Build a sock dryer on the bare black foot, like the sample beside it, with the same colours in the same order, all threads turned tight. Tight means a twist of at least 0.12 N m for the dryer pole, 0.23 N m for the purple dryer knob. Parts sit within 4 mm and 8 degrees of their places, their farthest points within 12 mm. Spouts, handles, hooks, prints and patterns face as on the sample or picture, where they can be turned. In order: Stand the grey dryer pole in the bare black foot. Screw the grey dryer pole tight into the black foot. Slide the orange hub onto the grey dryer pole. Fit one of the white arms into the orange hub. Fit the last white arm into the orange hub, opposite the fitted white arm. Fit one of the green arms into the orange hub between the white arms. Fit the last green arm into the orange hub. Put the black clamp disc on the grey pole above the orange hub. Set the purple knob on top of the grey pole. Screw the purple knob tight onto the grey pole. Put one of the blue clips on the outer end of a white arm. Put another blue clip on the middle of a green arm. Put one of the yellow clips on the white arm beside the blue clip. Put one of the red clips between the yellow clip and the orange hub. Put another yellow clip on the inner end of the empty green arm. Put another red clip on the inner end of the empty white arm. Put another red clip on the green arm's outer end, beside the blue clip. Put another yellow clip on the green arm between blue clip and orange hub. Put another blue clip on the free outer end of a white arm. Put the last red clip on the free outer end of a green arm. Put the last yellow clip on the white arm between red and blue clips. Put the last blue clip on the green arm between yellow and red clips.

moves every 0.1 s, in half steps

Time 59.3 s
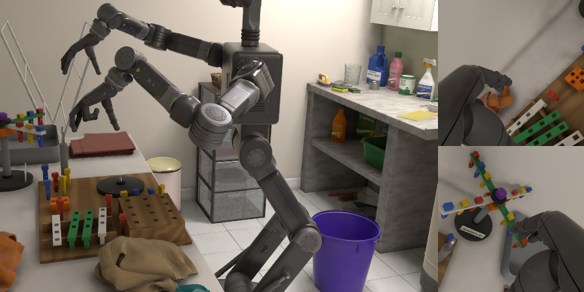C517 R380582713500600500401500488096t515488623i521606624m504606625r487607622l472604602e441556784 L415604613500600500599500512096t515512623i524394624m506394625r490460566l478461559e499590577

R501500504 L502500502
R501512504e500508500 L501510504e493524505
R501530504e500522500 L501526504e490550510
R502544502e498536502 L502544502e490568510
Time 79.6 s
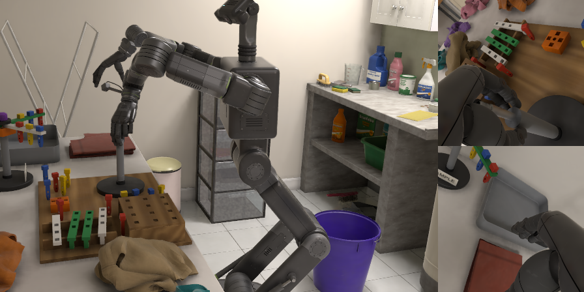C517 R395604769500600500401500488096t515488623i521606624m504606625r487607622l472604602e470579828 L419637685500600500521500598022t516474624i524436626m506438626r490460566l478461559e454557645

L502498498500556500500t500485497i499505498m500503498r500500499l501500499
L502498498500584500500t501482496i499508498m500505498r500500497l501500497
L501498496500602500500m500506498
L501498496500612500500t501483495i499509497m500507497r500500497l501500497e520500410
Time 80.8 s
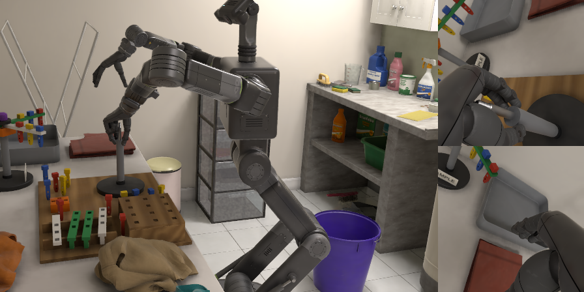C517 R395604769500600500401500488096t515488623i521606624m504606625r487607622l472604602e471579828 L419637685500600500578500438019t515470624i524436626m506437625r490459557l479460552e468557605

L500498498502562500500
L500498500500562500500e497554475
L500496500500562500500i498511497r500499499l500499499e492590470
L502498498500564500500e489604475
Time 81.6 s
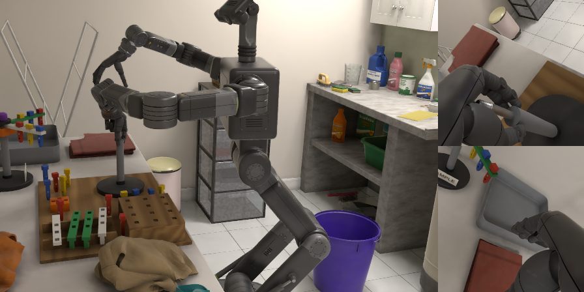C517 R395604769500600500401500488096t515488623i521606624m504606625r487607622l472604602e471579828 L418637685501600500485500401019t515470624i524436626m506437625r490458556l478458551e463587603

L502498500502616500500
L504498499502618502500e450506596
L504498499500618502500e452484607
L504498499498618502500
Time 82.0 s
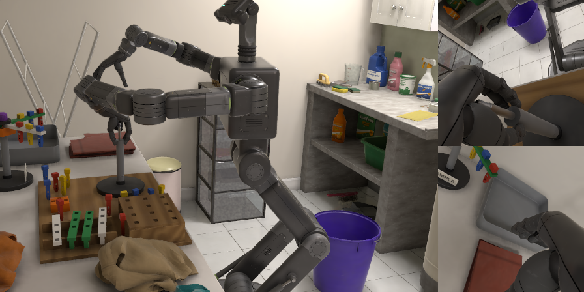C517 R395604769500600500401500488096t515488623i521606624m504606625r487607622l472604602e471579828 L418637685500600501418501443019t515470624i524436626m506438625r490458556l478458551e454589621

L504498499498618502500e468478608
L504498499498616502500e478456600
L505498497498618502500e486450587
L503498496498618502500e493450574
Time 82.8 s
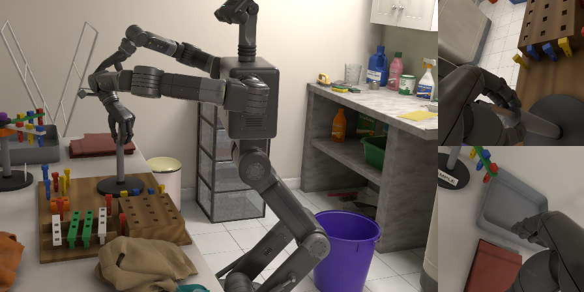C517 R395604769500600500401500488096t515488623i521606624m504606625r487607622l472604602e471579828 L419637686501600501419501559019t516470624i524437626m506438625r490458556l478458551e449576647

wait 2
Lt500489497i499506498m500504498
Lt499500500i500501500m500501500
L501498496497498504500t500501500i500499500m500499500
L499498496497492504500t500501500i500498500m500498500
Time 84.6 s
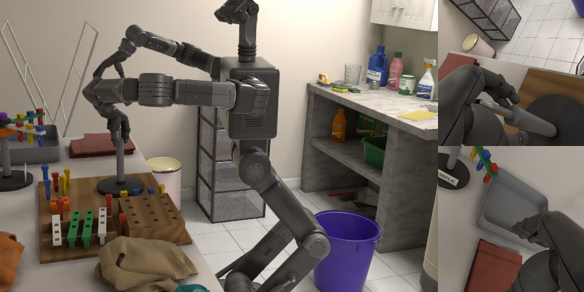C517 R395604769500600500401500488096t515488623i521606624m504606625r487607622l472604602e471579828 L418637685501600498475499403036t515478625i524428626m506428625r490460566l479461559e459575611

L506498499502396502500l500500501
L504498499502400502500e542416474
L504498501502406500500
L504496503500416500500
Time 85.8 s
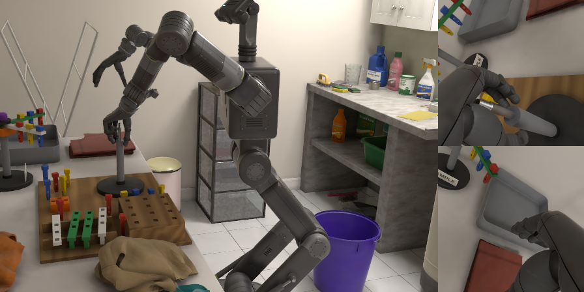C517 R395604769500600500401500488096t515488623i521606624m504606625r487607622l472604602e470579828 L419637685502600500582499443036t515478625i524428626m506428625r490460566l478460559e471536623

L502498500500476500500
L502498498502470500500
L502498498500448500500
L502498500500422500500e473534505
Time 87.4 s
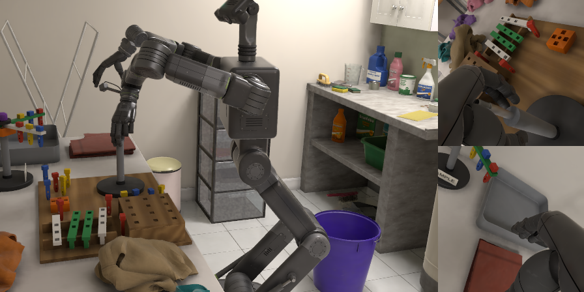C517 R395604769500600500401500488096t515488623i521606624m504606625r487607622l472604602e470578828 L418637686499600500512500599036t515478625i524428626m506428625r490460566l478460559e453559646

hold
Lt500495500i499506500m501504500
Lt500494500i499507500m501505500
L502498498502502500500t500494500i500507500m500505500
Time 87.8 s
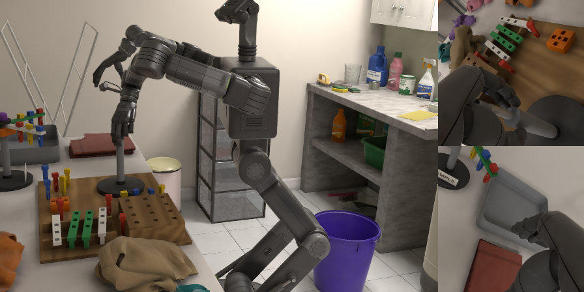C517 R395604769500600500401500488096t515488623i521606624m504606625r487607622l472604602e471578828 L418637686499600500512500599028t515475625i524433626m507431625r490460566l478460559e453559646

L502498498502504500500t500495500i500507500m500505500
L502498498500506500500t500495499i500507499m500505500
L502498498500512500500t500500499i500501499m500505500
L502498500500522500500t501491497i499506498m500503498e505488497
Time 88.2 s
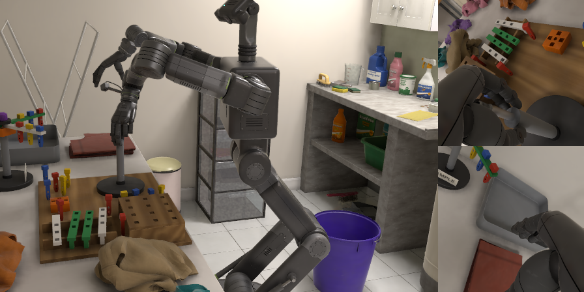C517 R395604769500600500401500488096t515488623i521606624m504606625r487607622l472604602e471578828 L418637685499600501519500598022t515472624i524437626m507436626r490460566l478460559e453559645

L502498500500542500500t502479493i498512496m499508496r500500497l501500498
L504498499500566500500t503471489i497516494m499512494
L504498499500590500500t502479493i498513496m499510496r500500497l501500497e517476448
L505498497500608498500t502479493r500500497e519488424
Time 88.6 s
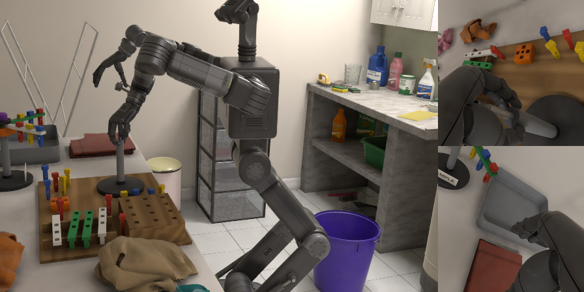C517 R395604770500600500401500488096t515488623i521606624m504606625r487607622l472604602e471579828 L418637686499600501556500583018t515470624i524437625m506436625r490460563l479460557e455555639

L505498497500614498500t502476491i498515495m500511495l500500498e521506404
L505498497500616500500t503472489i497516494m500513494r500500497l500500498
L505498497500616500500t503471488i497517494l500500498
L505498497500614500500r500499497l500499498e540512404
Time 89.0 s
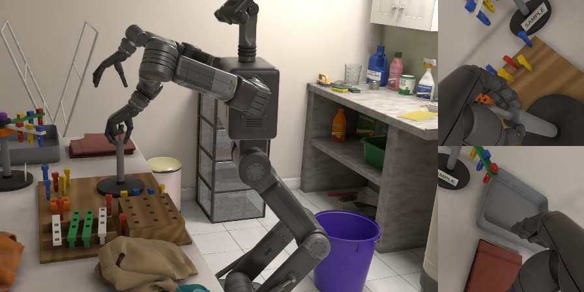C517 R395604769500600500401500488096t515488623i521606624m504606625r487607622l472604602e470579828 L419637686501600500600499506018t515469624i525438626m506436625r490460559l479460554e461556619

L503498496500608500500l500499498
L503498496502600500500t503471489r500499498l500499498e537504436
L503498496502586498500
L503498496502572498500
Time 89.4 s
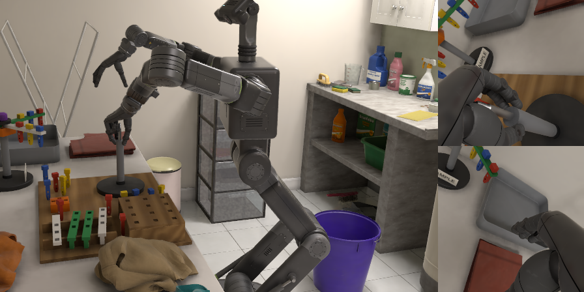C517 R395604769500600500401500488096t515488623i521606624m504606625r487607622l472604602e471579828 L419637685501600499582499443018t514469624i525438626m506436625r490459557l478459552e468557606

L503498496500564500500m500514494r499499499l500499499
L501498496500562500500e503536476
L500498498500564500500e496574469
L501498496502566500500t505471489r500499499e492602470
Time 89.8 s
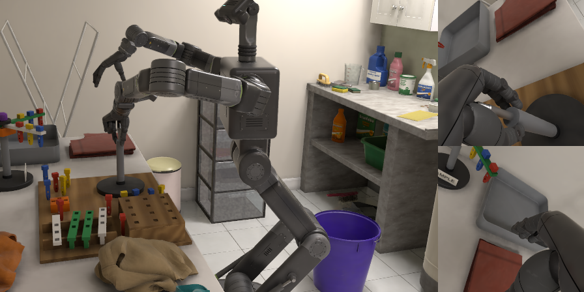C517 R395604769500600500401500488096t515488623i521606624m504606625r487607622l472604602e471579828 L419637685500600499550499414018t514469624i525439626m507436625r490458556l478458551e468564601

L501498496502568500500e489606482
L500498498500578500500e478612506
L500498498500594500500
L501498496500608500500
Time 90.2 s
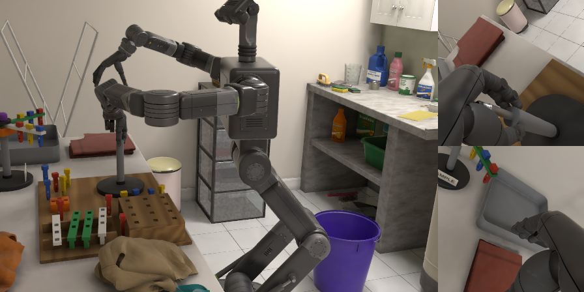C517 R395604769500600500401500488096t515488623i521606624m504606625r487607622l472604602e471579828 L419637685501600499494499400018t515469624i525438626m507436625r490457556l478458551e464585601

L500498498502614502500
L500498498500618502500
L500498498500618500500e450496604
L500498498500618500500
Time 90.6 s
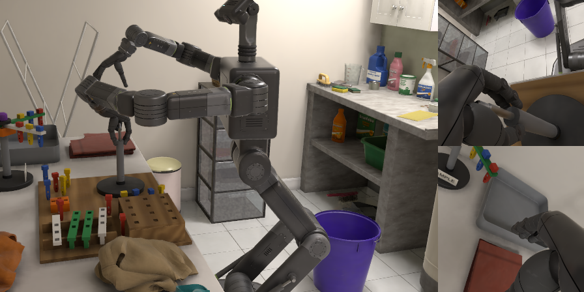C517 R395604769500600500401500488096t515488623i521606624m504606625r487607622l472604602e471579828 L418637685500600500423500436018t515469624i525438626m507436625r490457556l478458551e455589618

L502498498500618502500e464482607
L502498498498616502500e473470601
L502498500498616502500t505471488r500499500e483446594
L502498498498616502500e490450580
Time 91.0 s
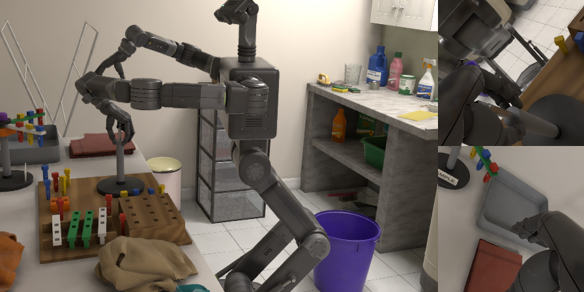C517 R395604769500600500401500488096t515488623i521606624m504606625r487607622l472604602e471579828 L418637685500600501401500512018t516469624i525438626m507436625r490457556l478458551e449584638

L502498498498618502500e497448567
L502498498498594502500
L500498498498550502500
L501498496500516502500
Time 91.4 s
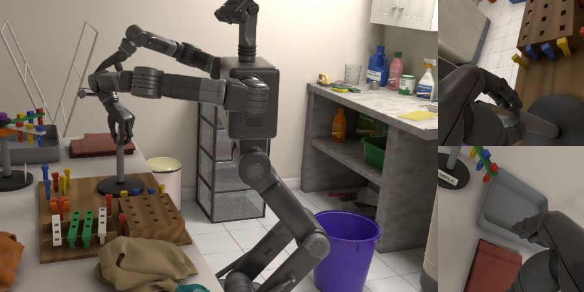C517 R395604769500600500401500488096t515488623i521606624m504606625r487607622l472604602e471579828 L418637686501600501420500560018t517469624i525438626m507436625r490457556l478458551e449577647

Li496518493
hold
hold
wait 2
L501498496
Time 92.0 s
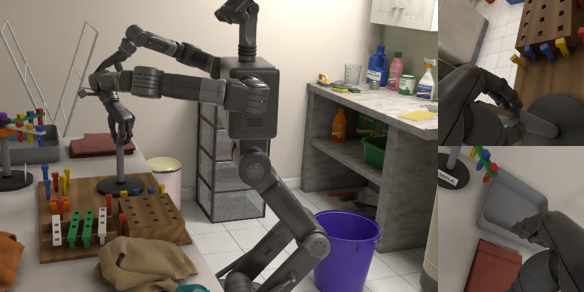C517 R395604769500600500401500488096t515488623i521606624m504606625r487607622l472604602e471579828 L418637686500600500420500560018t516469624i525438626m507436625r490457556l478458551e449577647

hold
hold
Lt502485495i497509497m499507497
L500498498500498500500t501500500i500500501m500501500
Lt500501500i500499500m500499500
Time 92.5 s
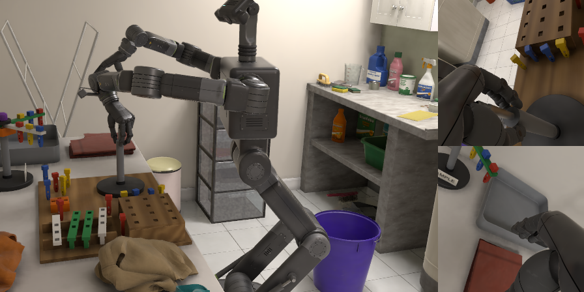C517 R395604769500600500401500488096t515488623i521606624m504606625r487607622l472604602e470579828 L418637685500600500420500560021t515471624i525437627m507435625r490457556l478458551e449577647

L500498498500494500500t501501500i501499500m500499500
L500500498498474500500t501501499i500498499m500498499e502500502
L502498498500450500500t501502500i500498500m500498500
L502498498500424500500t500507500i499491499m500492500r500502503l501502502
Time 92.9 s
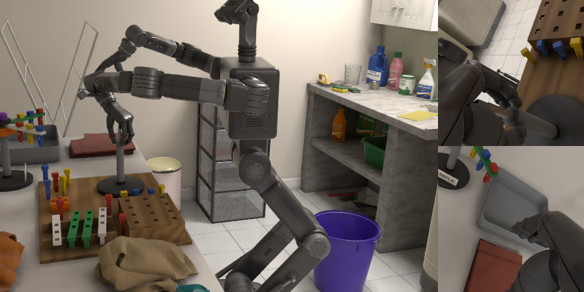C517 R395604769500600500401500488096t515488623i521606624m504606625r487607622l472604602e470579828 L418637685500600500408500539025t516473624i526434626m507432625r490457556l478458551e449577646

L503498496500404500500i499493499m500491500r500501503l500501502e502514458
L503498496500394500500t499504500m500496500r500502506l501502506
L505498497502392500500i499499500m500501500r500500504l500500504e514502419
L505498497502390500500r500500502l500500502
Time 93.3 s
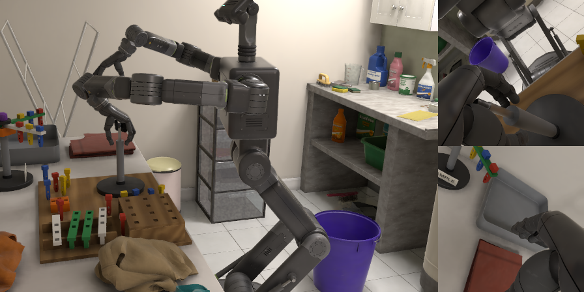C517 R395604769500600500401500488096t515488623i521606624m504606625r487607622l472604602e470579828 L418637685500600499403500476037t515478624i524428625m507426625r490459562l478460556e450579634

L505496497500392500500m500502500r500500502l500500502e527492406
L505498497500392500500
L504498499502392500500r500500502e544482403
L504498499502390502500r500500502l501500501
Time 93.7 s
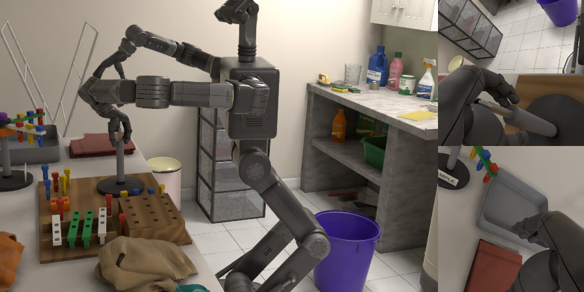C517 R395604769500600500401500488096t515488623i521606624m504606625r487607622l472604602e471579828 L418637685501600499455499411036t515478624i524428625m507428625r490459564l478460558e457577615

L504496499502390502500e552458423
L506498499502396500500l500500501
L504498499502400500500r500501501l500501501e540420473
L504496501502410502500
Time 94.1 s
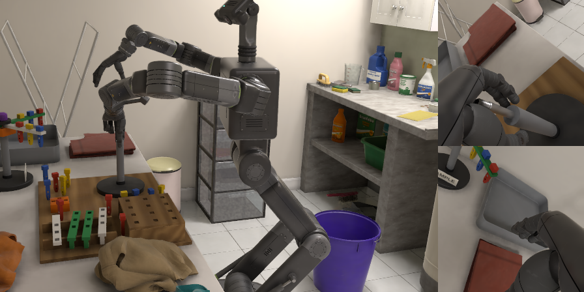C517 R395604769500600500401500488096t515488623i521606624m504606625r487607622l472604602e471579828 L418637685501600499518499402036t515478624i524428625m507428625r490459565l478461559e466566603

L504496503500420502500
L505500503500428500500e518360591
L502498500502442500500e517372609
L501496496502458500500e515414587
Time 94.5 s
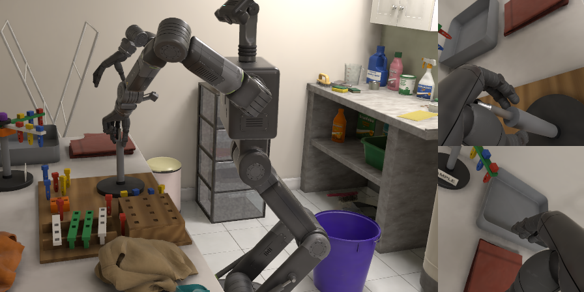C517 R395604770500600500401500488096t515488623i521606624m504606625r487607622l472604602e471579828 L419637685500600500565500424036t515478624i524428625m507428625r490460566l479461560e470540618

L503496496500472500500e509462547
L503498496500476498500e503488515
L503500496500476500500
L500498500502474500500
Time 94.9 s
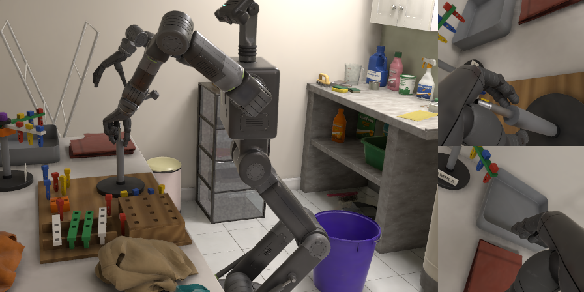C517 R395604769500600500401500488096t515488623i521606624m504606625r487607622l472604602e470579828 L419637685501600500577499437036t515478624i524428625m507428625r490460566l479461560e471536623

L500498500502474500500
L502496500500476500500
L502498498500476500500
L502498498500458502500
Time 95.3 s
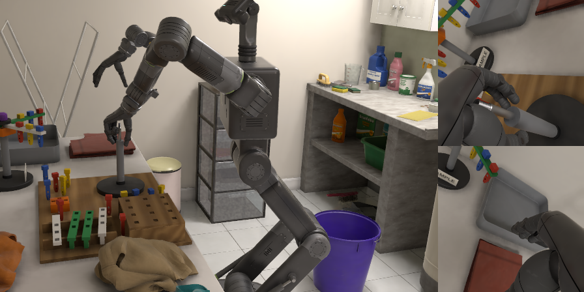C517 R395604769500600500401500488096t515488623i521606624m504606625r487607622l472604602e471579828 L419637685501600500588500452036t515478624i524428625m507428625r490460566l479461560e470540619

L502498498500432500500e479528504
L502498500500410500500e467532524
L502498500500398500500
L502498500500394502500e457530563
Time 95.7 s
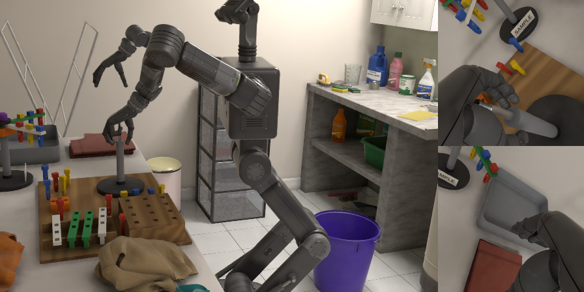C517 R395604769500600500401500488096t515488623i521606624m504606625r487607622l472604602e471579828 L419637685501600501600499504036t515478624i524428625m507428625r490460566l479461560e465545623

L502498500500392502500e449562551
L502500498500390500500e449574551
L503500496498390498500
L500498498498390498500
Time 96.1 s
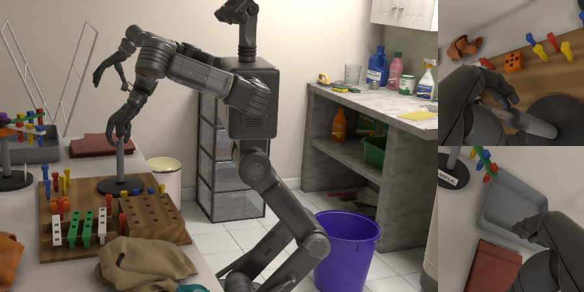C517 R395604769500600500401500488096t515488623i521606624m504606625r487607622l472604602e470579828 L418637685500600501563500578036t515478624i524428625m507428625r490460566l479461560e456556634

L502498500498390500500e481520576
L504500499500406500500
L502498498500446500500
L503498496500482500500
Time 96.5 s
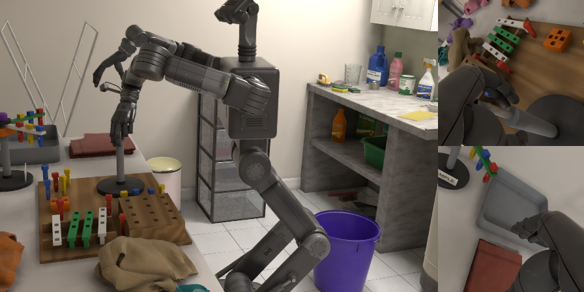C517 R395604770500600500401500488096t515488623i521606624m504606625r487607622l472604602e470579828 L418637686500600500515500599036t515478624i524428625m507428625r490460566l479461560e453561645

hold
hold
hold
hold
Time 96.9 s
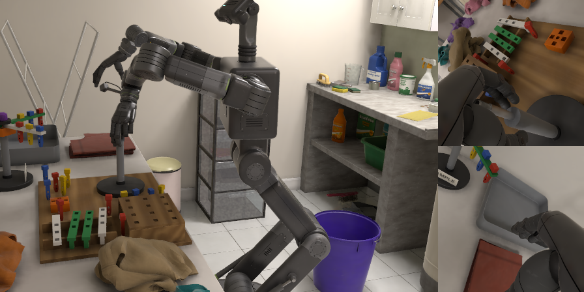C517 R395604769500600500401500488096t515488623i521606624m504606625r487607622l472604602e470579828 L418637686500600500515500599036t515478624i524428625m507428625r490460566l479461560e453560645

L500498500
hold
L502500500
hold
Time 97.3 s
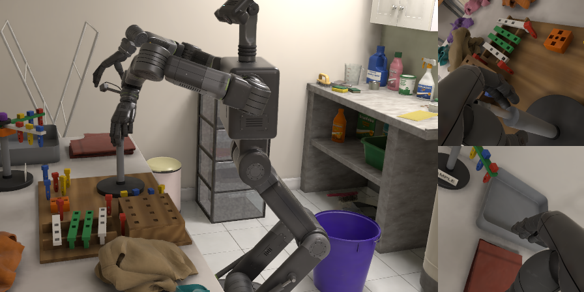C517 R395604769500600500401500488096t515488623i521606624m504606625r487607622l472604602e470579828 L418637686500600500515500599036t515478624i524428625m507428625r490460566l479461560e452561645

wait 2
Lt500496500i500504500m500504500
Lm500505500
L503498496500502500500t500496500i500504500m500505500
L502498498500506500500t500496500i500504500m500505500
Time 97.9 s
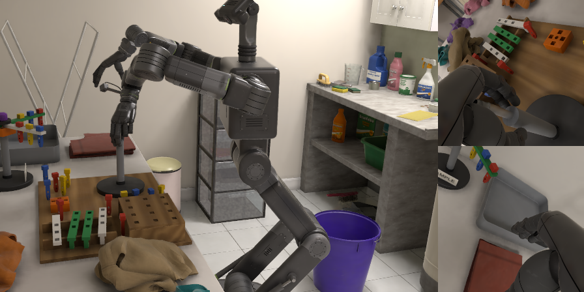C517 R395604769500600500401500488096t515488623i521606624m504606625r487607622l472604602e470579828 L418637686500600500515500599028t515474624i524432625m507432625r490460566l479461560e452561645

L502496498500512500500i500504500m500505500e504488501
L502496498500520500500t500497500i500504500m499500500
L504498499500538500500t499496500i500505500
L504498501502558500500t499499500i499500500
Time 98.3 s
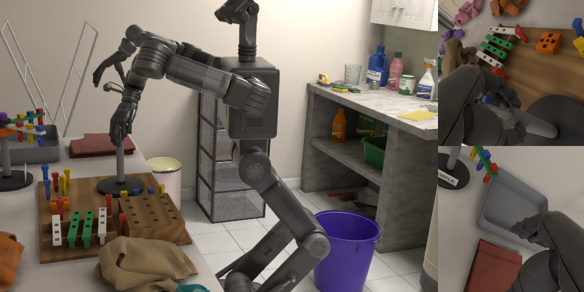C517 R395604769500600500401500488096t515488623i521606624m504606625r487607622l472604602e470579828 L418637686500600500530500595022t516471624i524436626m506433626r490460566l479461560e453558644

L504498499502584500500t500491497i499505498m500508497r500500499l500500499
L504498499500604500500t502480493i498511496m500514495r500500497l501500497e522474433
L505498497500616500500t503472488i498516494m500517493
L505498497500616500500i498514495r500500497l501499497e533486409
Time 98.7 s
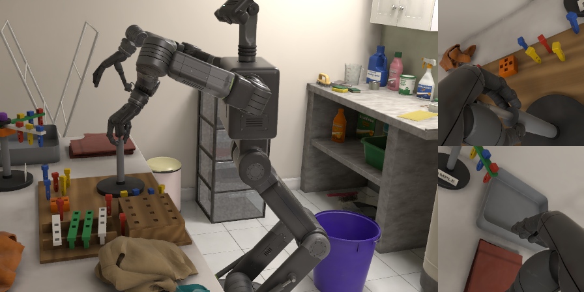C517 R395604769500600500401500488096t515488623i521606624m504606625r487607622l472604602e470579828 L419637686500600500583500556018t516469624i524437625m506435625r490460563l479461557e457554631

L505498497500616500500i498514495r500500497l501499497
L505498497500614500500r500500497e540506404
L505498497500612500500t502473489r500500497l500500498
L505498497500608498500e539496437
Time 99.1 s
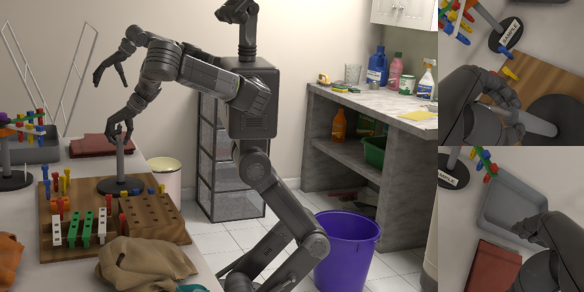C517 R395604769500600500401500488096t515488623i521606624m504606625r487607622l472604602e471579828 L419637686500600499598500478018t516469623i524437625m507435625r490460560l479460554e465555612

L505498497502590498500r500499497l500500498e530488465
L505498497502572498500
L503498496502560500500
L502498498502554500500t503473489r499499499l500499499e501534476
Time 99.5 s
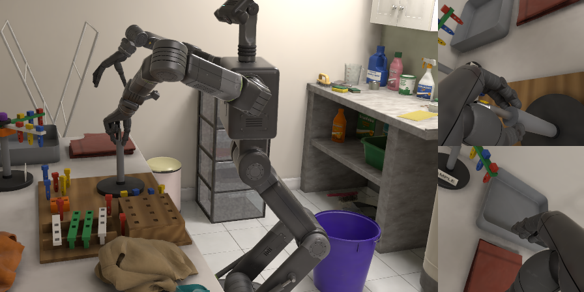C517 R395604770500600500401500488096t515488623i521606624m504606625r487607622l472604602e471579828 L419637685500600499571499430018t515469623i524437625m507435625r490459557l479460552e469553606

L502498498500556500500e495572462
L500498498500562498500t503476491i498512496m499514494r500499499l500499499e492604458
L500498498500566498500t503479493i498510497m499513496r500499499l500499499e488614471
L502496498500570500500t502481494i498509497m499511496e486610487
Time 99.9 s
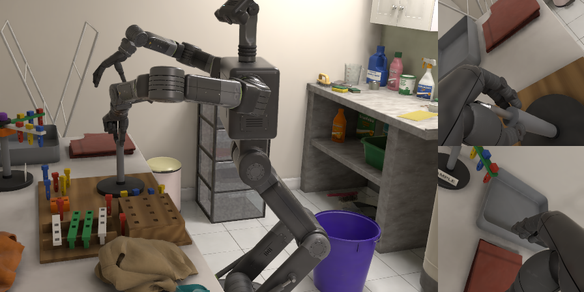C517 R395604769500600500401500488096t515488623i521606624m504606625r487607622l472604602e471579828 L419637685500600499537499407018t516469624i524437625m506435625r490458556l478459551e468571599

L503498496500584500500t502478492i498511496m499512495r500499499e474608515
L501498496500600500500t501481493i498509497m500511496
L501498496500612500500t501479493i498510497
L500498498500616500500t501477491i498512496m500513494
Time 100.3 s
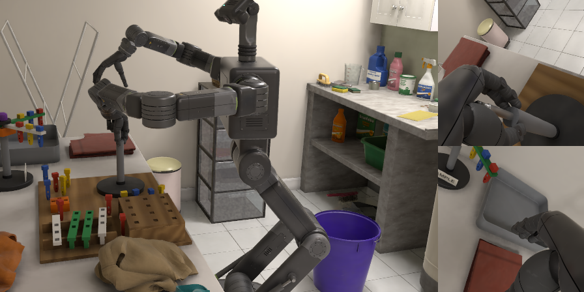C517 R395604769500600500401500488096t515488623i521606624m504606625r487607622l472604602e471579828 L419637685500600499472499404018t516469624i524437625m506435625r490457555l478458551e461588606

L500498498500618500500t502474490i498514496m499514494e447504601
L500498498500618500500t502472489i498514495m499515493e454486607
L500498498500616502500
L500498498500618502500e468480608
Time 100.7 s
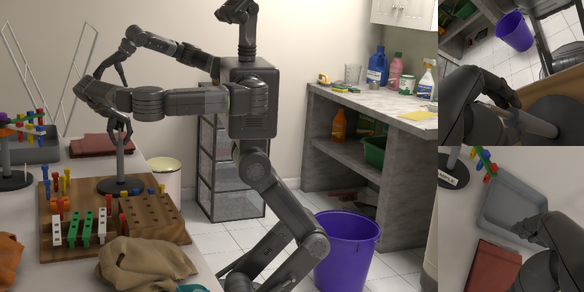C517 R395604769500600500401500488096t515488623i521606624m504606625r487607622l472604602e471579828 L418637685500600501411500455018t516469624i524438625m506436625r490457555l478458551e452588627

L500498500498618502500e477464602
L500498500498618502500e486452591
L500498500498616502500e493452574
L500498498498610502500e499454553
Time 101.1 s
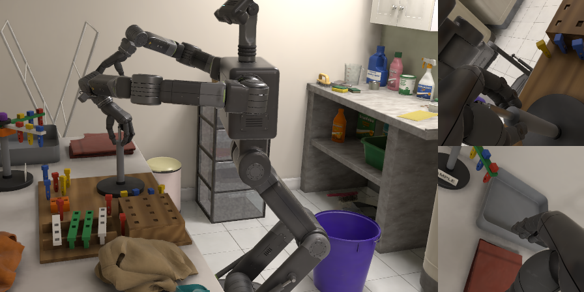C517 R395604769500600500401500488096t515488623i521606624m504606625r487607622l472604602e471579828 L418638686500600501406500533017t519469624i525437625m506437625r490457555l478458551e449580644

L500498498498574502500t497473489i497515495m500513495
hold
Lt491474489i497516494
L501498496500498500500
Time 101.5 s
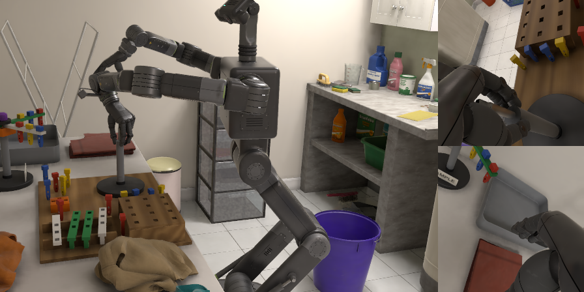C517 R395604770500600500401500488096t515488623i521606624m504606625r487607622l472604602e470579828 L418637686501600500421500561016t524468624i524436625m506438625r490457555l478458551e449577647

Lt489474489
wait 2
Lt488474489
Lt489467483i497520492m500515492
Lt489465482i497521492m500516492
L502498498500504500500
